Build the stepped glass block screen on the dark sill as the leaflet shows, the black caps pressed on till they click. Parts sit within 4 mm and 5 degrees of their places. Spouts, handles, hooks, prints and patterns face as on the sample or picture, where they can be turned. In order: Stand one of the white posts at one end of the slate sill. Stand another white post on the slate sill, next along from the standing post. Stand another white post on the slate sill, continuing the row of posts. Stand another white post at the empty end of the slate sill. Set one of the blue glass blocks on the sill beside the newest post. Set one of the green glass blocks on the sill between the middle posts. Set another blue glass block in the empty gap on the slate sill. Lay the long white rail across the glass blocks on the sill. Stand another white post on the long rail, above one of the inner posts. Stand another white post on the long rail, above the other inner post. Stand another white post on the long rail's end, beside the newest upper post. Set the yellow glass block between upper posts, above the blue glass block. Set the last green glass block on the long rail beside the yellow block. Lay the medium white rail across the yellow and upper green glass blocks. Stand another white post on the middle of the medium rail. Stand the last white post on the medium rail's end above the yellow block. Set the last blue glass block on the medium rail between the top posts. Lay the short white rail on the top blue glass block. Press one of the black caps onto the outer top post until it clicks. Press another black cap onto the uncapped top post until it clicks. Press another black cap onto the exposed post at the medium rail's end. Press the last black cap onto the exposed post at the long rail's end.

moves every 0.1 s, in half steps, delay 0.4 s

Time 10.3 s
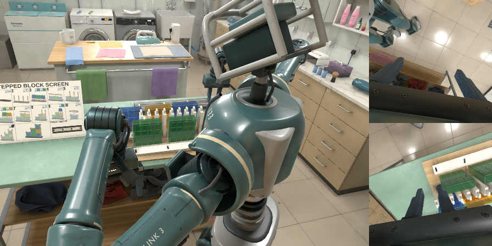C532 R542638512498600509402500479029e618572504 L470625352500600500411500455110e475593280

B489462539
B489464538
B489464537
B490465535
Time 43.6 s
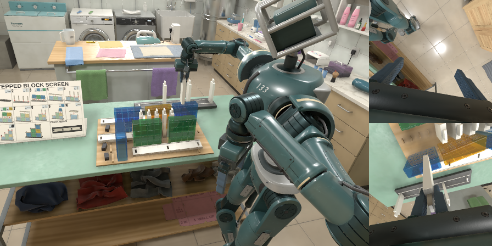C532 R509639571493595530402499478015e579596587 L540625376500600500444500417110e583593317

R506498532
hold
hold
hold
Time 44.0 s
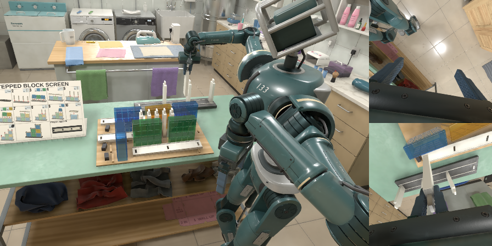C532 R513637589494596529402500480015e590580585 L540625376500600500444500417110e583593317

hold
B501500501
B509499509
B523498523
B539497538
B550497548
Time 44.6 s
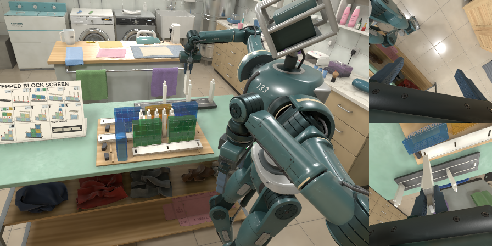C532 R514637591493595529402499480015e591578585 L540625376500600500444500417110e583593317

B554497552
B551497549
B541498541
B527498527
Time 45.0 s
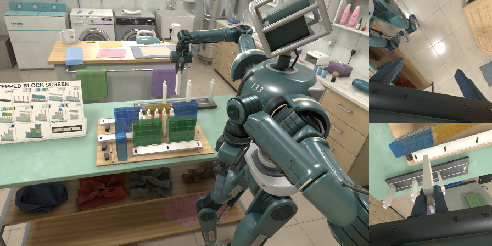C532 R496637586491595529403499474015e574578584 L537625373499600500450499414110e582593317

R506498501 B511499511
hold
hold
hold
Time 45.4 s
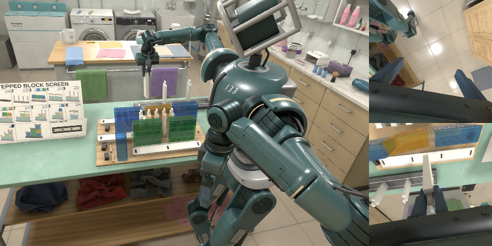C532 R455637570488595528408500460015e533578580 L526625364500600500463500407110e580593316

hold
hold
hold
hold
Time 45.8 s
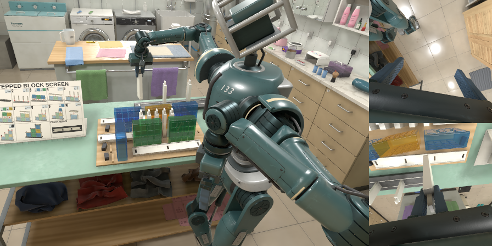C532 R451637567487595527409499458015e528578579 L526625364499600500465500406110e580593316

hold
R496510518
R493522538500502500500
R491534559500504500500
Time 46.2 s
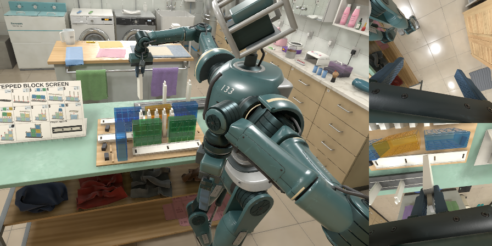C532 R451637567487595527409499458015e528578579 L525625363500600500465500406110e580593316

R489542573500506500500
R486546582500506500500
R486548585501506502500
R486550585501508502500
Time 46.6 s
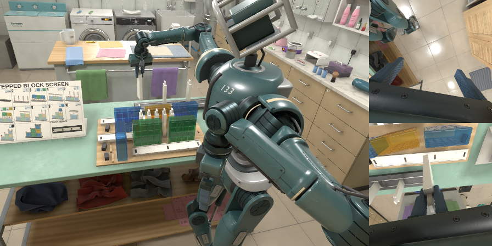C532 R450639571487595527409499459015e528578579 L525625363500600500465500406110e580593316

R486550585500508500500
R486552585502508499500
R486552585503508500500
R487552577501506502500
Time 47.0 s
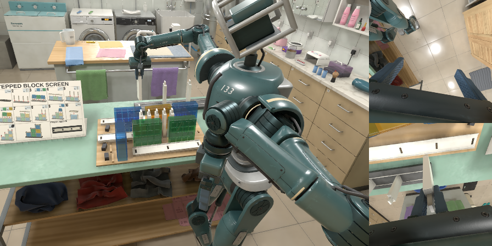C532 R446649588488596527407499463015e526581579 L525625363500600500465500406110e580593316

R489554565500504500500
R492550543500504500500
R495538524
R499520508
